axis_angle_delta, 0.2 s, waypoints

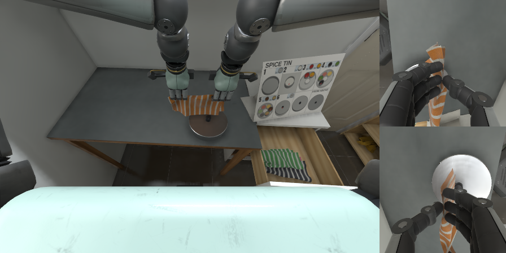R 507 -123 1003, 27 0 -96, -96 1 -27, 0, tips 0 -8 144, 23 9 147, 0 9 146, -23 9 147. L 514 38 1001, 25 1 -97, 97 -1 25, 0, tips 0 8 144, 23 -9 146, 0 -8 145, -23 -10 146. Base. Head 0 58. Camera 120 -4 1374, 53 0 -85, 0 -100 0

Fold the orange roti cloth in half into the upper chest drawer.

right position: 0.2 0.2 0.0; rotation: -0.50 0.85 -0.14 0.8; thumb: 0.0 0.2 -0.1; index: 0.0 0.0 0.0; middle: 0.0 -0.7 -0.3; ring: 0.0 0.0 0.0
left position: 0.2 0.2 0.0; rotation: -0.21 0.97 -0.08 0.5; thumb: 0.0 -0.3 -0.1; index: 0.0 0.1 0.0; middle: 0.0 0.6 -0.3; ring: 0.0 0.0 -0.1
base: -0.3 -3.1 0.1
head: 0.1 0.0
